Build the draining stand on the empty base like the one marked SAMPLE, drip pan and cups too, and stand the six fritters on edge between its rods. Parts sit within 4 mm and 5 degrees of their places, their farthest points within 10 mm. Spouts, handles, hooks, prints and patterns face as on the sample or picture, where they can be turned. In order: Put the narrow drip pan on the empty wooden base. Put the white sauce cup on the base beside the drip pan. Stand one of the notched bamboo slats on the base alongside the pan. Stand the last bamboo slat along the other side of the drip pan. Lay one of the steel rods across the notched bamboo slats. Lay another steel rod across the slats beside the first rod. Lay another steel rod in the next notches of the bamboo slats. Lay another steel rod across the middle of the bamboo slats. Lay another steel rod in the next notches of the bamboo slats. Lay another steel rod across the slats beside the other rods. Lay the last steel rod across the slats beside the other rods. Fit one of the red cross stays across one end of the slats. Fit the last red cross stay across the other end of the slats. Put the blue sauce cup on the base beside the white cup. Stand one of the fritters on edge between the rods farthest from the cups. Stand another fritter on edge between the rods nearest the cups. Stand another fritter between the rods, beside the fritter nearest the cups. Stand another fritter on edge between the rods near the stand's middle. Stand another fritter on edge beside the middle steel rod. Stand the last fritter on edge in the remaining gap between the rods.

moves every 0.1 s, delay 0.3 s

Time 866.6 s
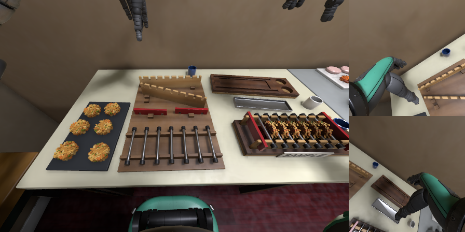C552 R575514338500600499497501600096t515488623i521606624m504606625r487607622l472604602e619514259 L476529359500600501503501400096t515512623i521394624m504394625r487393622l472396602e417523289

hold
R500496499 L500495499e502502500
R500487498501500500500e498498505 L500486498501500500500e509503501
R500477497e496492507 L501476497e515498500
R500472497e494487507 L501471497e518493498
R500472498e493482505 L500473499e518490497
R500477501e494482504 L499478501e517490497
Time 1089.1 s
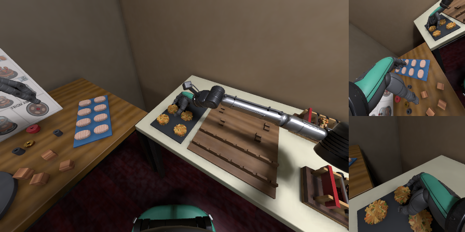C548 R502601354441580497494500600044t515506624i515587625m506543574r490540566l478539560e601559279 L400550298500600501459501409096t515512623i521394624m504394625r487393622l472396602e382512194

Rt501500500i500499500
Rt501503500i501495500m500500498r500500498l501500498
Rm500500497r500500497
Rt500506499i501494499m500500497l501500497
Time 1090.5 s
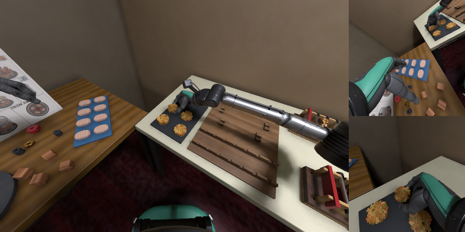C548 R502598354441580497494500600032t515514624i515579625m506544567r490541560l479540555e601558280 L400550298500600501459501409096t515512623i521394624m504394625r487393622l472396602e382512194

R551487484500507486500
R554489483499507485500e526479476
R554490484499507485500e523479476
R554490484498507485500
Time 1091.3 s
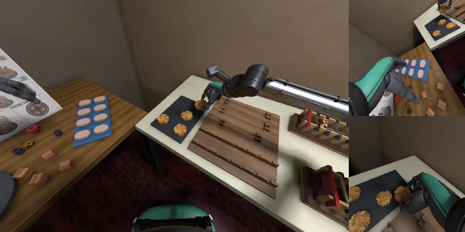C548 R538584343470595503510500599033t515514624i515579625m506544567r490541560l479540554e620543263 L400550298500600501459501409096t515512623i521394624m504394625r487393622l472396602e382512194

R554490485496507485500
R554490485496507485500
R554491485496507485500
R554491485496507485500
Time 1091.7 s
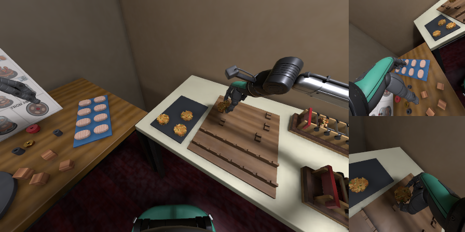C548 R560580337489599502520500598033t515514624i515579625m506544567r490541560l479540554e625538252 L400550298500600501459501409096t515512623i521394624m504394625r487393622l472396602e382512194

R554490485495507485500
R553490485495507485500
R553491485495507486500
R553492485494507486500
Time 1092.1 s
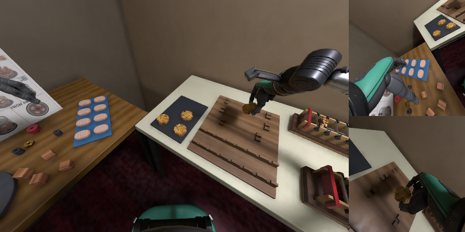C548 R580577331507600498528500596033t515514624i515579625m506544567r490541560l479540554e627535245 L400550298500600501459501409096t515512623i521394624m504394625r487393622l472396602e382512194

R554492485494507486500
R553491486494507486500
R553492486494507486500
R553492486493508487500
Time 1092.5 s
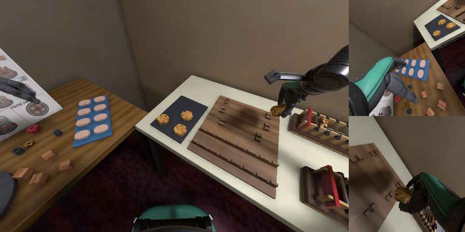C548 R602573325525596490537500593033t515514624i515579625m506544567r490541560l479540554e629532236 L400550298500600501459501409096t515512623i521394624m504394625r487393622l472396602e382512194

R554494486493508487500e501499489
R554497486493507487500t499505500i501494500r499501499l500500499e500500491
R555500486492507487500e500500492
R555501485492507487500e500499493
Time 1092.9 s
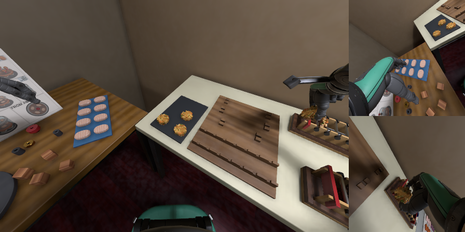C548 R624569319541589478546500589033t515514624i515579625m506544567r490541560l479540554e629530230 L400550298500600501459501409096t515512623i521394624m504394625r487393622l472396602e382512194

R555502485492507487500
R554502486492507487500
R552507487492507488500
R547516488492506489500
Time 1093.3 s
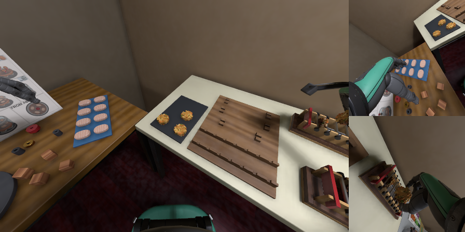C548 R649568312554576463556501583033t514514624i515578626m506544567r490542559l478540553e629529226 L400550298500600501459501409096t515512623i521394624m504394625r487393622l472396602e382512193

R535523492494504492500
R517526496t501506499
R504520500
R499511500
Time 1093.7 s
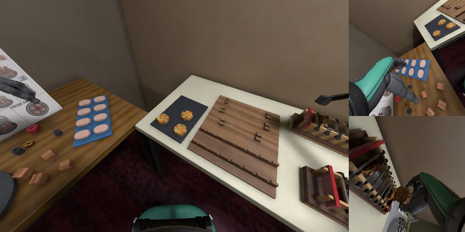C548 R670572306560562450564501577033t514514624i515578626m506544567r490542559l478540553e629529227 L400550298500600501459501409096t515512623i521394624m504394625r487393622l472396602e382512194

hold
hold
hold
R499502501499500498500
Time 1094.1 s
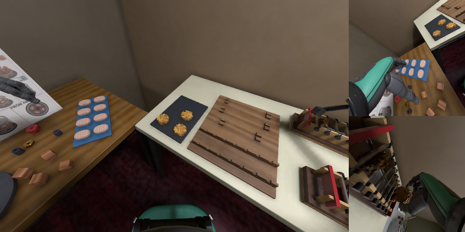C548 R672579305561560448564501577033t514514624i515578626m506544567r490542559l478540553e629530228 L400550298500600501459501409096t515512623i521394624m504394625r487393622l472396602e382512193

R498503501497500496500
R497505502496500495500
R497505502496500496500
R497506501497500496500
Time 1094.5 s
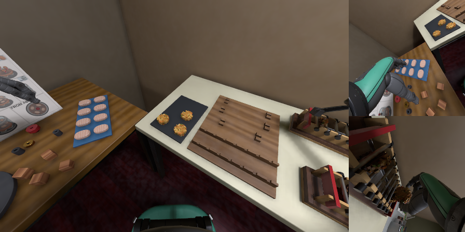C548 R672579305562559448564500577033t514514624i515578626m506544567r490542559l478540553e629530228 L400550298500600501459501409096t515512623i521394624m504394625r487393622l472396602e382512194

R499507501497500497500
R499510501
R500511500
R500512499t502506500
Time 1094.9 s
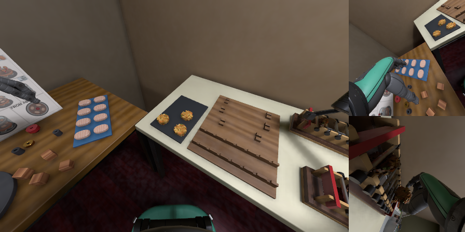C548 R671581306566552445564500577033t514514624i515578626m506544567r490542559l478540553e629532232 L400550298500600501459501409096t515512623i521394624m504394625r487393622l472396602e382512194

R500511500
hold
hold
R500500500
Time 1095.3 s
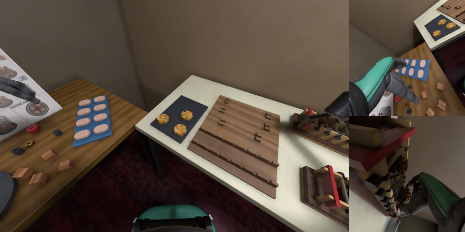C548 R671586306566551445564501577033t515514624i515578626m506544567r490542559l478540553e629533233 L400550298500600501459501409096t515512623i521394624m504394625r487393622l472396602e382512193

hold
hold
Rt500503500i500497500
Rt500499500i500499500
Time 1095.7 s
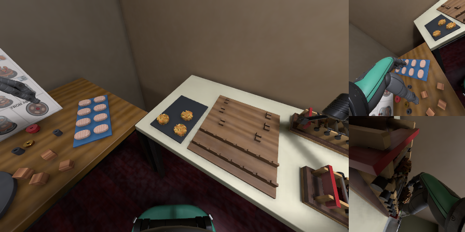C548 R671587306566551445564501577033t516514624i515578626m506544567r490542559l478540553e629533233 L400550298500600501459501409096t515512623i521394624m504394625r487393622l472396602e382512194

Ri500501500
Rt500498500i500502500
Rt500498500i500502500
Rt500497500i500503500
Rt500495500i500504500
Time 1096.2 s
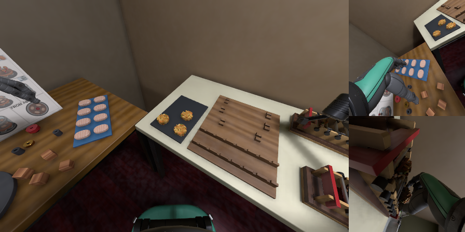C548 R671587306566551445564501577034t516513624i515579626m506544567r490542559l478540553e629533233 L400550298500600501459501409096t515512623i521394624m504394625r487393622l472396602e382512193

Rt500494500
Rt501493500
hold
Rt501496500
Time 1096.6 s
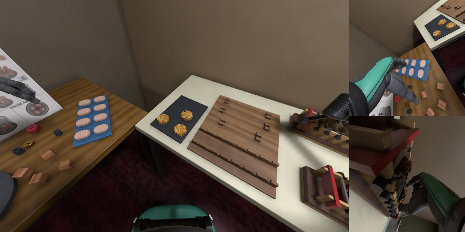C548 R671587306566551445564501577038t515511624i515584626m506544567r490542559l478540553e629533233 L400550298500600501459501409096t515512623i521394624m504394625r487393622l472396602e382512193

Rt501498500
hold
Rt501501500
hold
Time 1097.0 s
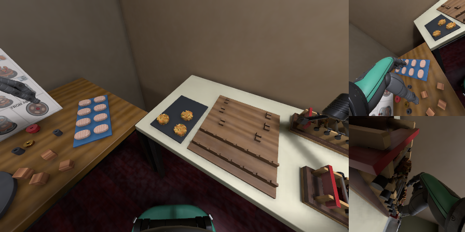C548 R671587306566551445564501577044t515506624i515584626m506544567r490542559l478540553e629533233 L400550298500600501459501409096t515512623i521394624m504394625r487393622l472396602e383512194

Rt500502500i500499500m500499508r500498507l501499506
Rt500508500i500493499
Rt500512500i500489499m500500506
R500500500t500502500i500501500
Rt500502500i500504500m500500498r500500499l500500499
Rm500500497r500501498
